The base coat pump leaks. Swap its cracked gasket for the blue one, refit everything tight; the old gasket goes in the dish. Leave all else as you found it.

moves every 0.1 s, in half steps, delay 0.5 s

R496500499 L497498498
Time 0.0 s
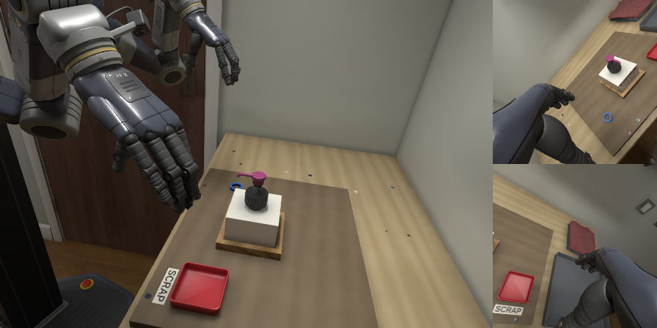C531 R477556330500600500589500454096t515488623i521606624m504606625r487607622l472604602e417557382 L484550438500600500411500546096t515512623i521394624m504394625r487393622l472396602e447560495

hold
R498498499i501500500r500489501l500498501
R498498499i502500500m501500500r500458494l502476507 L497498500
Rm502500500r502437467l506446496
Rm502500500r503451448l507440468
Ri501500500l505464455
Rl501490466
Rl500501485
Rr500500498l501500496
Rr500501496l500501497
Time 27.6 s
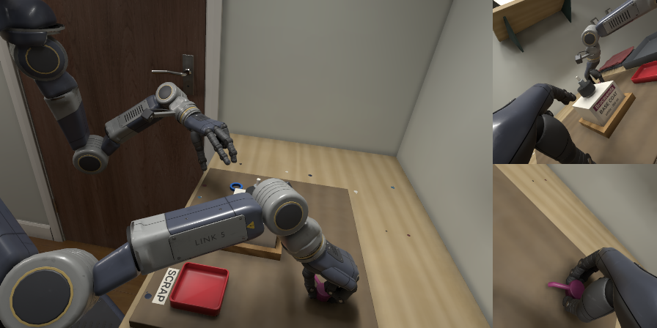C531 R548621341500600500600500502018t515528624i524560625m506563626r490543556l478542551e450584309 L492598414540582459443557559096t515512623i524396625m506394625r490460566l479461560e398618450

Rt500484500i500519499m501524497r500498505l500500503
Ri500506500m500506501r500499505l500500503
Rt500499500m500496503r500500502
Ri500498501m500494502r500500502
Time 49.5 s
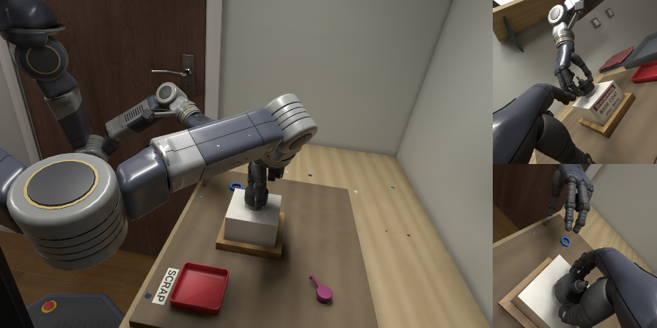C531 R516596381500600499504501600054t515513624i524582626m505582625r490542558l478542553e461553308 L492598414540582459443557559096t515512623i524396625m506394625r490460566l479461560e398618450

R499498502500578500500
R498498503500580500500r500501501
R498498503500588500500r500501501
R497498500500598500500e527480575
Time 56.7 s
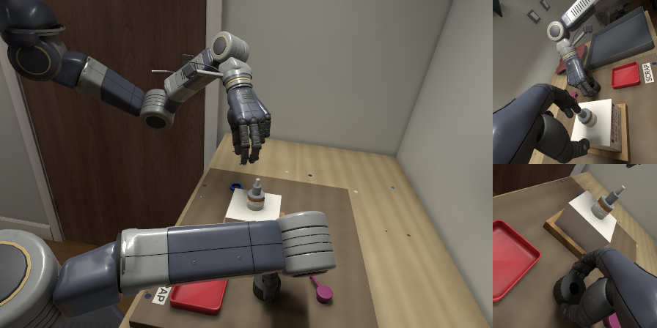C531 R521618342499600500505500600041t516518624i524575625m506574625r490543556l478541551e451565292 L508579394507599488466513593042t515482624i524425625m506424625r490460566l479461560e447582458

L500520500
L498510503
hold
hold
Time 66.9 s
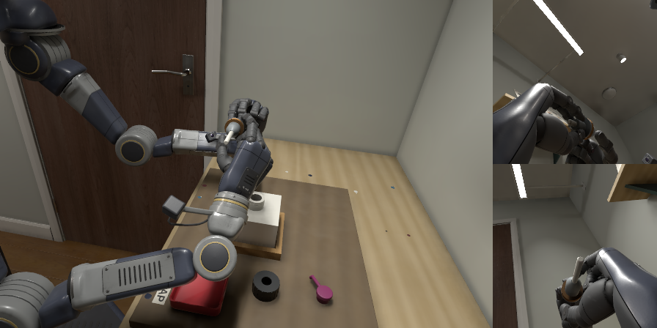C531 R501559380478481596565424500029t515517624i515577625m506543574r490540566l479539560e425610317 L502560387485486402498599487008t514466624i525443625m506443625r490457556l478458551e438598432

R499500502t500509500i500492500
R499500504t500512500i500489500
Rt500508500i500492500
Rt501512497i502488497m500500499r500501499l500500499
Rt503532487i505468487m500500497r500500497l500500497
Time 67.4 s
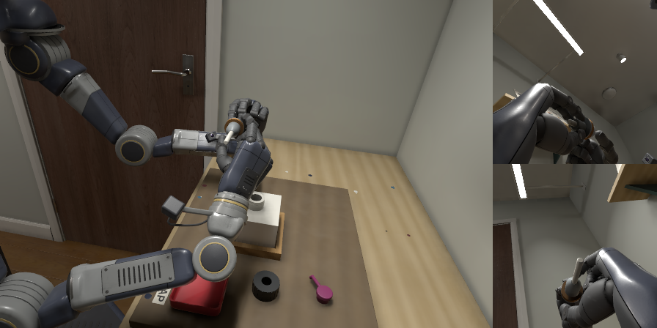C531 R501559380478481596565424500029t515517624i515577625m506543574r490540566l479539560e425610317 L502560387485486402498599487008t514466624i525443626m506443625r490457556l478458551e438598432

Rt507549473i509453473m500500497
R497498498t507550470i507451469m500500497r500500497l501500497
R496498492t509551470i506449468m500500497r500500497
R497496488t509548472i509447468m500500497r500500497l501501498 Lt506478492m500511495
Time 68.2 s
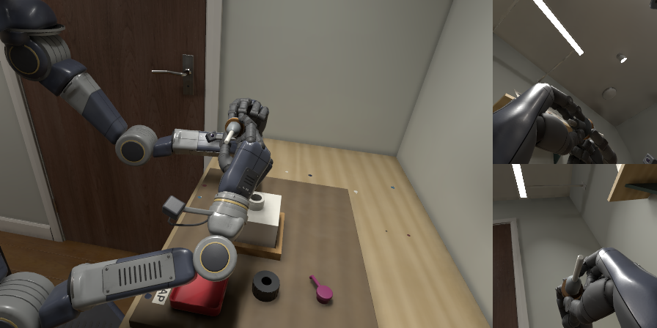C531 R501560380477481595565424500013t514530623i516572625m506543570r490540563l479539556e425610317 L503560387485486402498599486008t514466624i525443625m506443625r490457556l478458551e438598432

R499494474
R499494474m500501498r500501498l500501499
R499492472
R500492470
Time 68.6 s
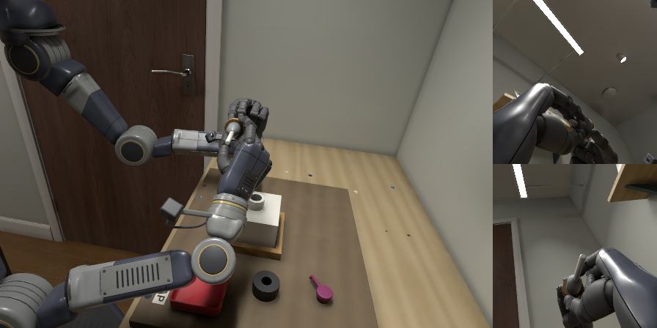C531 R501560379477481596565424501013t515530623i515573624m506544566r490540559l479540554e425610317 L502559386485487402498599487009t515466624i525442626m507442625r490457556l478458551e438598432

R500492470m500501500r499502499l500500499
R500494470
R498494469
R498492469
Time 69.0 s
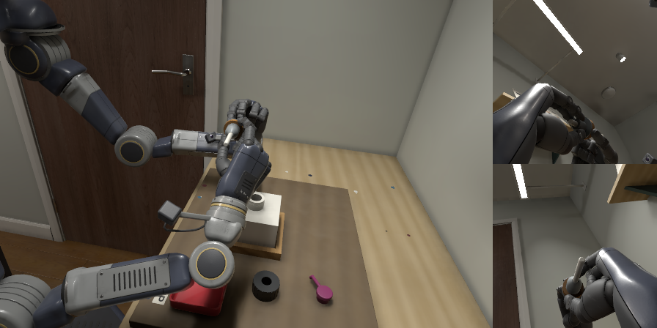C531 R500560377477481595565424501013t515531623i514574624m506544563r491541557l478541552e424611316 L502560385484487402498599487009t515466624i525442626m506442625r490457556l478458551e438598432

R499492472
R499494477
hold
hold
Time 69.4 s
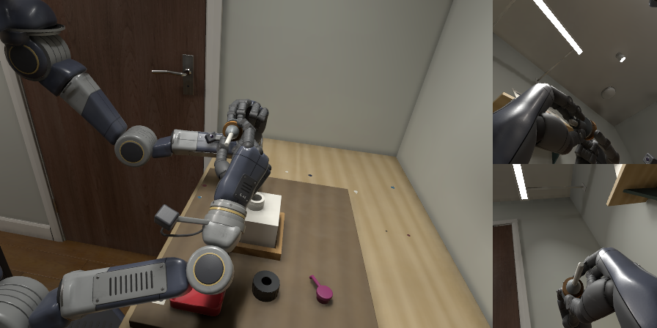C531 R500559374477482596565424501013t514531623i514574624m506545563r490542556l478541551e423611315 L502560385484487402498599487009t515466624i525442626m506442625r490457556l478458551e438598431

R498498499t505540476i512441466
R497498498t503536479i511444472 Lt503478492
R495496484t501530485i509449479l500501500 Lt503480493i497514494m499509495
R493496465t500523490i508455485m500500499r500501499 Lt502482494i497513495m499509496
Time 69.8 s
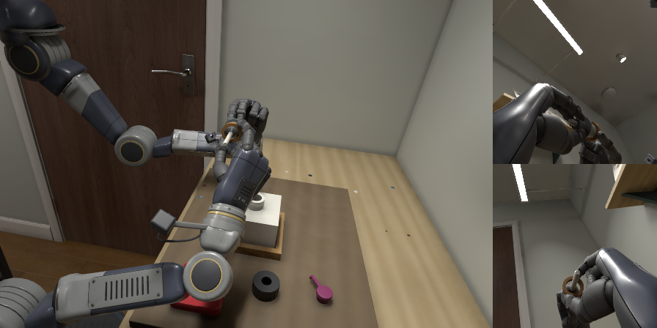C531 R500558370477481596565424500012t516533622i514575624m506545563r490543556l478541551e423611315 L502560386485486402498599486009t515466624i524442626m506443625r490457556l478458551e438598432

R489494447t498516494i506462490l500501499e493498480 Lt502483494i497512495m499508496
R487492436t498511496i505469493e491496476 Lt503484495m500507497
R488496442494502501500i504477494l501500500e493494475 Lt503485495
R490502456484502501500i503482495m500500501 L498498503i497511496m500506497
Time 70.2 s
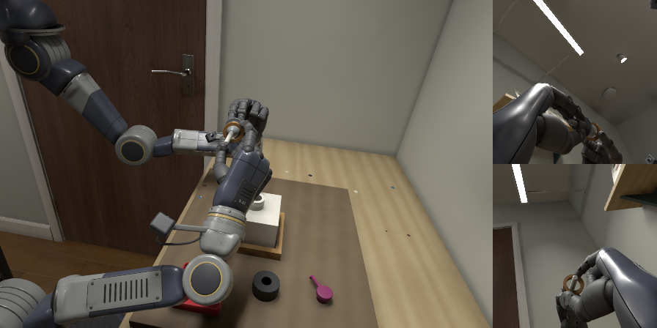C531 R500558369478481595565424500011t518535622i514578624m506545563r490543556l478541551e423611314 L503560387485486402498599487009t515466624i524442626m506443625r490457556l478458551e438598432

R492508474474502501500t502519495i502484496r500500501 L500498510504498501500
R492514487469504502500t502517496i502485496 L503496520510496503500
R493516492466506502500t502516496i502485496 L506496532518494506500t502485496
R495516494463506503500l500499500 L509496542522492507500t502486496
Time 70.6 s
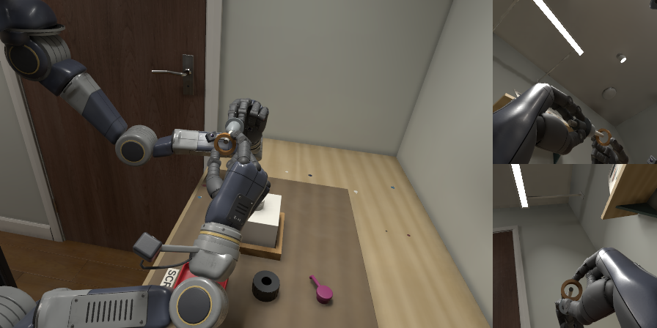C531 R498557357478481596565424500017t515524624i515568625m506545562r490543555l478543550e421611311 L502560387485486402498599487009t515467624i525443626m506443625r490457556l478458551e438598432

R495518494463506503500t502515497i502486497 L512494548527490507500m500505498
R495518494463506503500 L514494552531488508500
R495516494464506501500 L514494555534488508500
R494516495464506501500e501480466 L516492556534488508500
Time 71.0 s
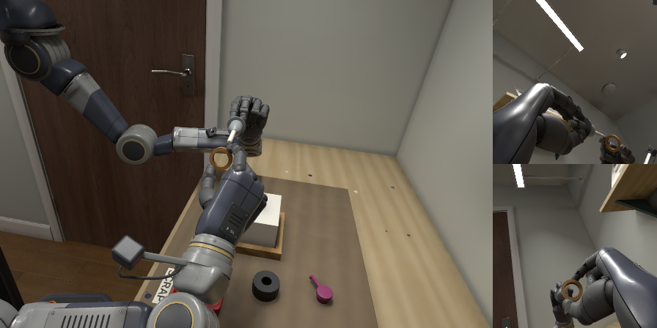C531 R497561351481500598566426513017t514525624i515569625m506545563r490543556l478543550e419609305 L503560390487492401497600492009t515467624i524442626m506443625r490457556l478458551e438598434

R494518495463506503500t502514497e499478464 L516492556533488509500
R495518494463506503500e502478467 L514492555533488509500
R495518494466506502500e504478471 L515492553534488508500
R494522495466506502500 L515494553534488508500
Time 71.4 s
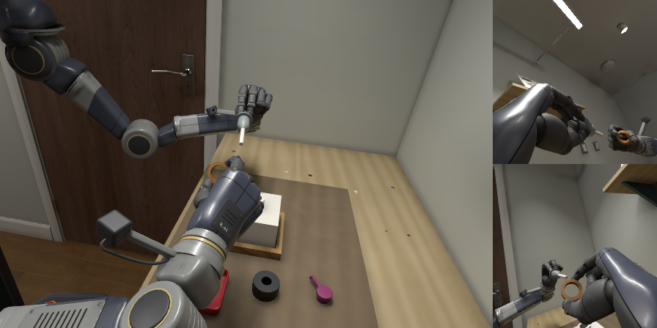C531 R496566349485527595569434529017t514525624i515569625m506545563r490543556l478542550e419606298 L507560400495513401491599514009t515467625i524443626m506443625r490457556l478458551e438598442

R492530497463506503500 L512496551534488508500e509464552
R491538496463506503500 L510496547536486509500
R492544494464506501500 L508496546536486509500
R491548496464506501500 L504498542533488509500
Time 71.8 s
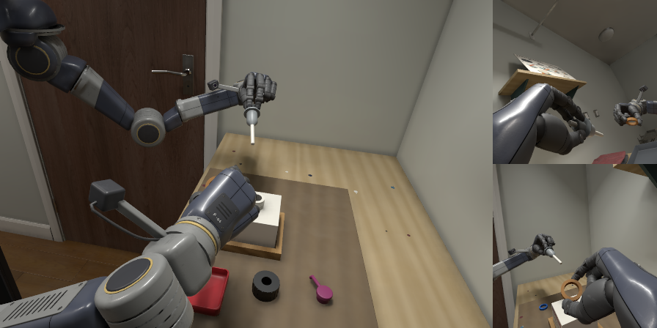C531 R496571348489549586572444541018t515525624i515569625m506545563r490543556l478542550e419602291 L511559411501535406483592534009t515467625i524443626m506443625r490457556l478458551e440593452

R489552494465506504500 L503500540533488509500
R491554496465506504500 L502500538534488508500
R491554496463506503500e497488488 L502500538534488508500
R491552496464506501500e498486486 L500502537534488508500
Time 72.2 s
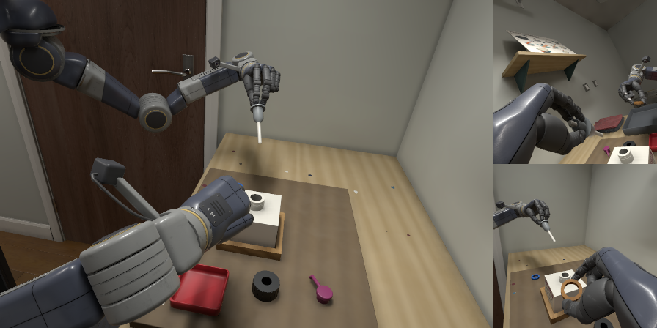C531 R495580346491573568575460552018t515525624i515569625m506545563r490543556l478542550e418598286 L515560424507562422471576558009t515467625i524443626m506443625r490457556l478458551e442586463

R490550497466504502500 L501502536534488508500
R490548497469504502500 L503502537533488509500
R492542497473504503500 L503502537533488509500
R494534498479504502500 L500502537534488508500
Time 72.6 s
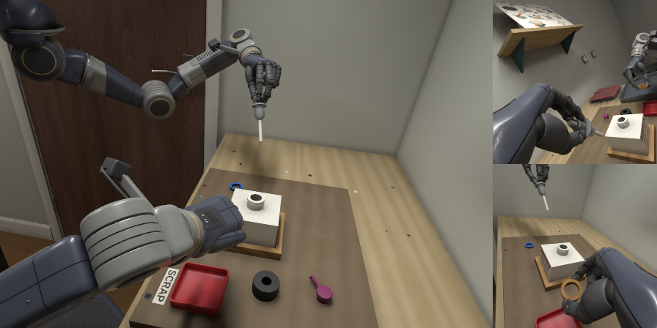C531 R493592344492588547579477557018t515525624i515569625m506545563r490543556l478542550e417597284 L516561434508580441460557572009t515467625i524443626m506443625r490457556l478458551e443579470

R496524499483502500500 L501502536534488508500
R496516499487502501500 L502502531531490508500
L503502527527490507500
Rt503514497i502487497 L501502523521492505500
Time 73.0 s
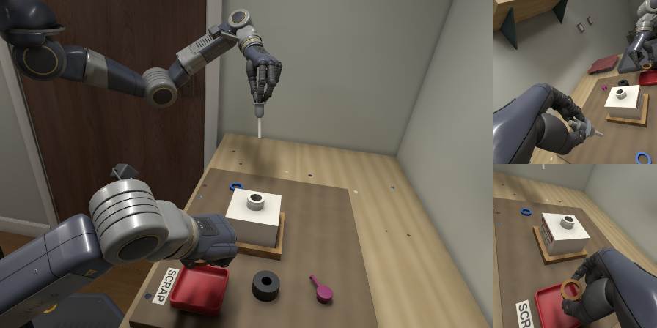C531 R491604342492597524581493558018t515525624i515569625m506545563r490543556l478542550e416595282 L517562443506593464450534580009t515467625i524443626m506443625r490457556l478458551e444571475

L500502517516494505500
L499500512512496501500
R498500499 L498498506
L497498500502500501500
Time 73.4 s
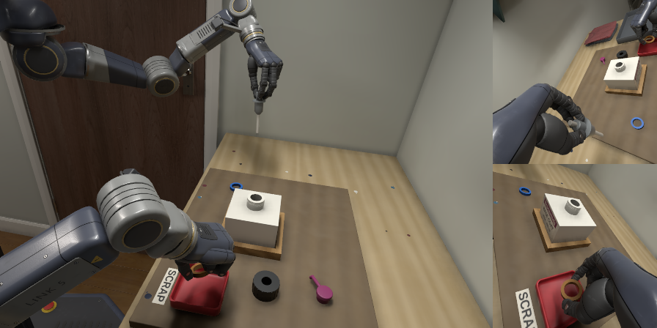C531 R491609341491599512582500557018t515525624i515569625m506545563r490543556l478542550e417595282 L518563452502599489442511581009t515467625i524443626m506443625r490457556l478458551e444564478

hold
hold
hold
R497498500
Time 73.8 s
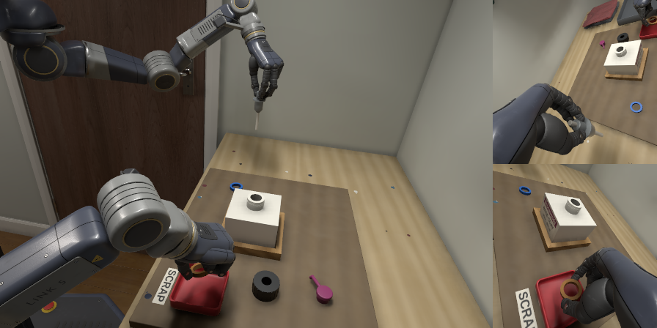C531 R491609341491599512582500557018t516525624i516569625m506545563r490543556l478542550e417595282 L518564456500600499438501579009t515467625i524443626m506443625r490457556l478458551e445560479

L498500499
Lt501486496
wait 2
R498514499
R500528497
R500534497502500501500
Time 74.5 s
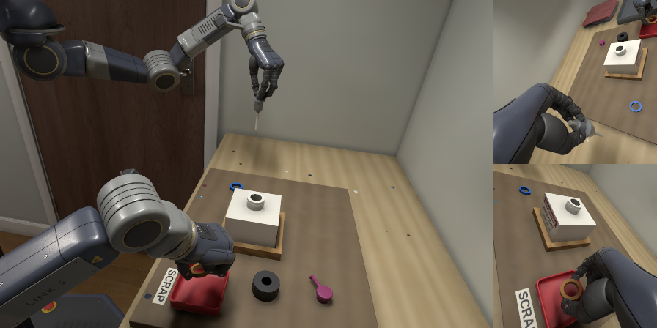C531 R491609341491599512582500557018t516525624i516569625m506545563r490543556l478542550e417595282 L518564456499600500438500579009t515467625i524443626m506443625r490457556l478458551e445560479

R498534496
R498530496501500498500e485510504
R498522499
R498510499
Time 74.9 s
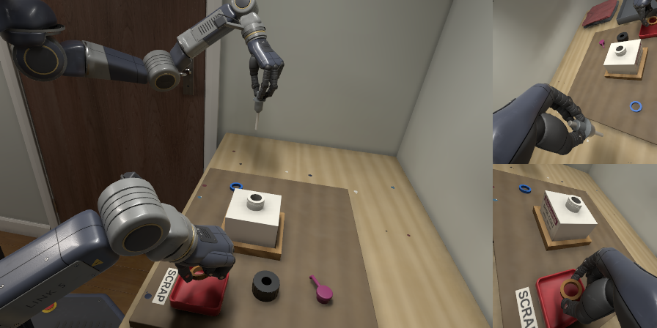C531 R491612341491599512582500557018t516525624i516569625m506545563r490543556l478542550e416595282 L518564456499600500438500579009t514467625i524443626m506443625r490457556l478458551e445560479

hold
hold
Rt500510498i500490498
Rt500503499i500496499
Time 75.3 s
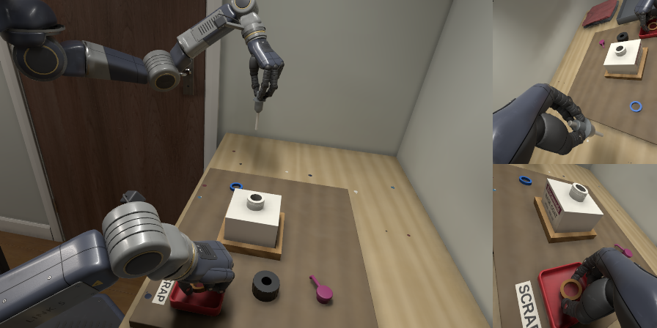C531 R491619340491599514582500557018t516525624i516569625m506545563r490543556l478542550e412599284 L518564456499600500438500579009t514467625i524443626m506443625r490457556l478458551e445560479

Rt500499500i500501500
Rt500498500i501502500
Rt501497500i501503500
Rt500496500i500504500
Rt500496500m500499505r500498503l501499503 Lt503485496
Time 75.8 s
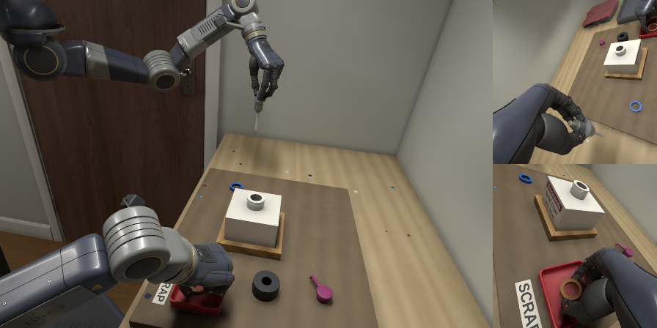C531 R491620340491599514582500557018t516525624i516570625m506545563r490543556l478542550e412599284 L518564456499600500438500579009t514467625i524443626m506443625r490457556l478458551e445560479

R497498500t499497500m500498507r500499503l500499503
R497496500t499499500m500498508r500498506l501498506
R498492499m500500506r500499504l500499503
R498484499i499500500m500500504
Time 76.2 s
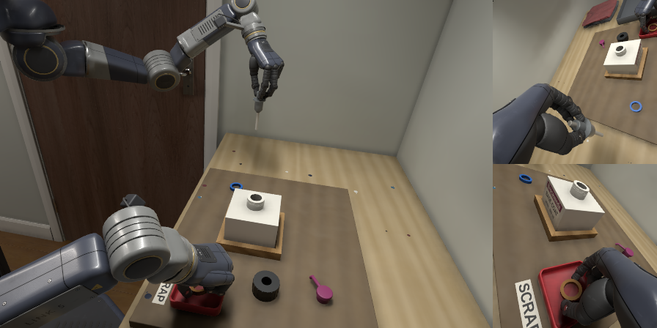C531 R491619340491599514582500557021t516523624i516572626m506545563r490543556l478542550e412599284 L518564456499600500438500579009t514467625i524443626m506443625r490457556l478458551e445560479

R497474500r500500502l500500502
R497464500m500500501r500500502
R499458502r500500502
R499456502502500501500r500500502l501500502
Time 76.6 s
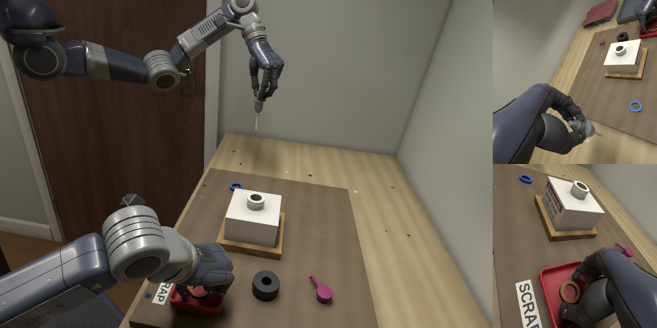C531 R491619340491599514582500557026t516518624i516575626m506544568r490542559l478540553e412599284 L518564456499600500438500579009t514467625i524443626m506443625r490457556l478458551e445560479

R498464499
R498474499r500499501
R497486500
hold
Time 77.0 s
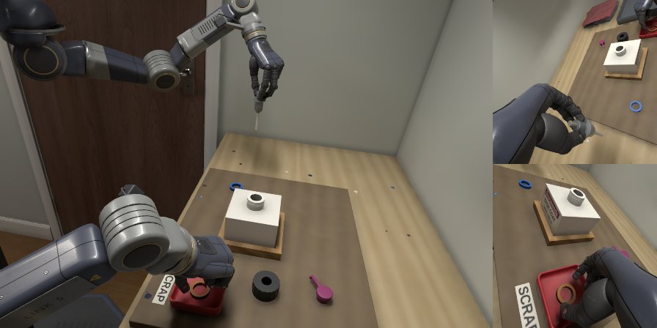C531 R491615340491599514582500557026t515518624i515575626m506543573r490541563l478539557e414597283 L518564456499600500438500579009t514467625i524443626m506443625r490457556l478458551e445560479

hold
hold
hold
hold
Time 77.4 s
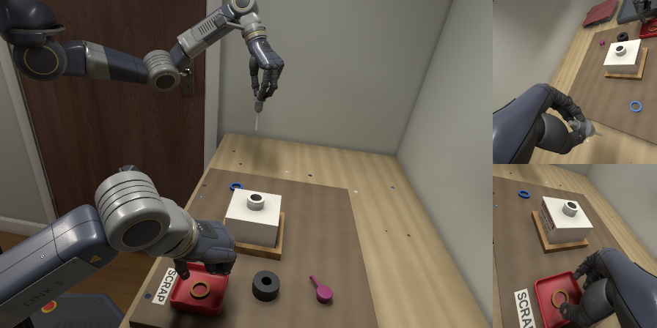C531 R491606340491599514582500557026t515518624i515575626m506543574r490541566l479539559e418593281 L518564456499600500438500579009t514467625i524443626m506443625r490457556l478458551e445560479

R498500499
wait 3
Rt500497501i500504501
Rt500488501i500514501
Rt499478500i500523499
Rt500475498i501524497
Rt500482497
hold
Lt503485495m501504498
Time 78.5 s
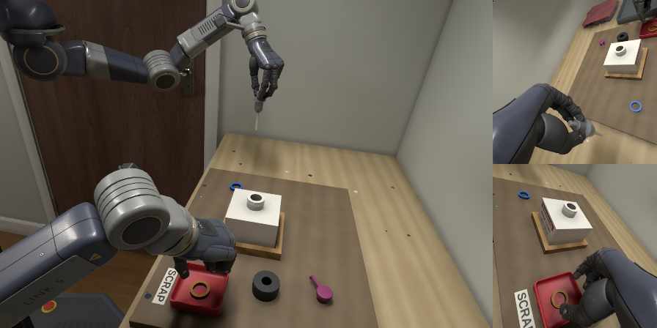C531 R491606340491599514582500557030t515516625i515578626m506543574r490540566l479539559e418593281 L518564456499600500438500579009t514467625i524443626m506443625r490457556l478458551e445560479

hold
Rt500499500
Rt500501501i499498501
R499490504t500515501i499485501
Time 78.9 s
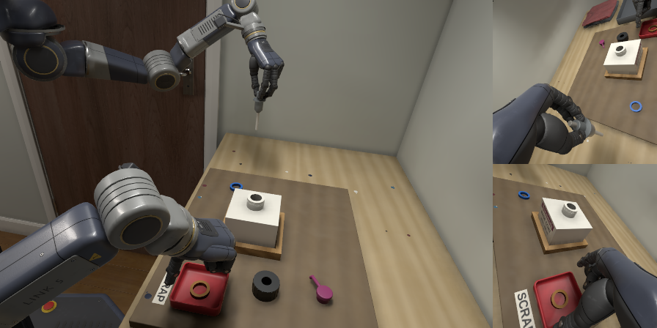C531 R491606340491599514582500557069t515490623i516605624m506543574r490540566l479539559e418593281 L518564456499600500438500579009t514467625i524443626m506443625r490457556l478458551e445560479

R501478513498500499500t500516500i499483498
R503470532t500512500i500487495
R507466555497500498500t501505501i501488484e551470505
R511464576497500498500i502490485e565464516
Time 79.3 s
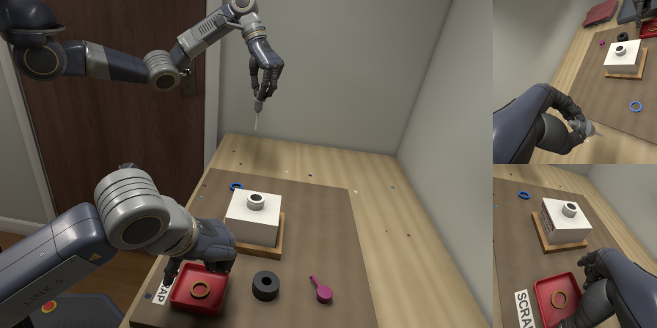C531 R491606340491599514582500557071t515488623i516605624m506543574r490540566l479539559e418593281 L518564456499600500438500579009t514467625i524443626m507443625r490457556l478458551e445560479

R515464591497500498500t500500497i500497492e577462530
R516466599495500496500t500505492i500499497e582460543
R516470603495500496500t500511485e580460554
R514476605495500496500t501510486i500500499e574462562
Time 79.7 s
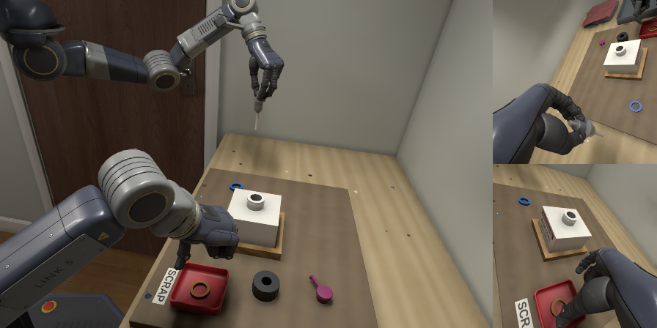C531 R492601345491599513582500557045t515504627i515586621m506543574r490540566l479539559e422591281 L518564456499600500438500579009t514467625i524443626m507443625r490457556l478458551e445560479

R516480606496500495500t500504499i501497499e569462571
R516490606496500495500t499497502i500499500e559468576
R516504606496498495500t499500498e548476583 L497498498
R516516603496498495500t499503497i500498500m500500499l500500499e538482583
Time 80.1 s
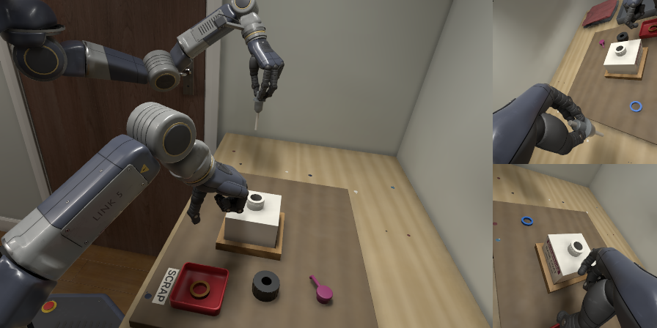C531 R495594363493599510582500557040t516506623i516579609m506543574r490540566l479539559e438582287 L518564456499600500438500579009t514467625i524443626m507443625r490457556l478458551e445560479

R515526601495500496500t500501495i500501500m500500501l500500501e530486584
R516538593t500500499i500499500m500500501l500500501e519494581
R513554587498500496500t501500497i500502500e510504574
R511564576496500495500t501501498
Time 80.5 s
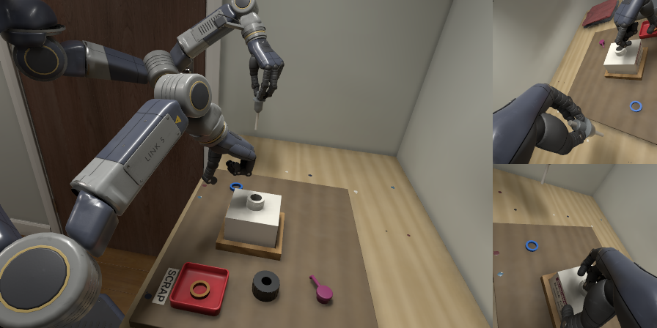C531 R500591386495600506582500557031t516514614i516576607m506543574r490540566l479539559e454574302 L518564456499600500438500579009t514467625i524443626m507443625r490457556l478458551e445560479

R510566564
R507562548500500497500
R505554531500500497500
R503544517
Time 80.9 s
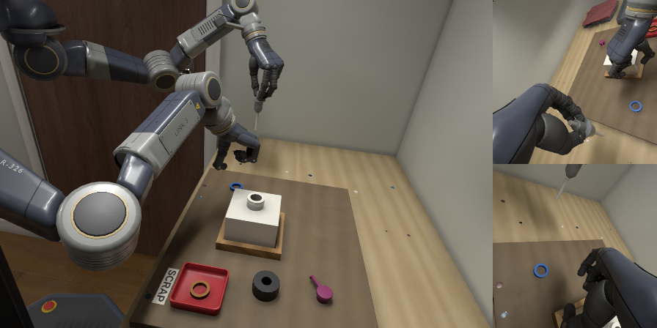C531 R504596409497600503582501558029t515515609i516576607m506543574r490540566l479539560e461570321 L518564456499600500438500579009t514467625i524443626m507443625r490457556l478458551e445560479

R501534506 Lt504485495
R500524497
hold
hold
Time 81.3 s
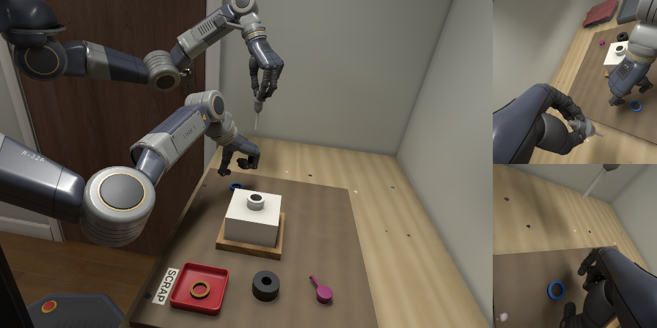C531 R506612425499600500582500558029t516516607i516577607m506543575r490540566l479539560e460573335 L518564456499600500438500579009t514467625i524443626m507443625r490457556l478458551e445560479

hold
hold
hold
hold
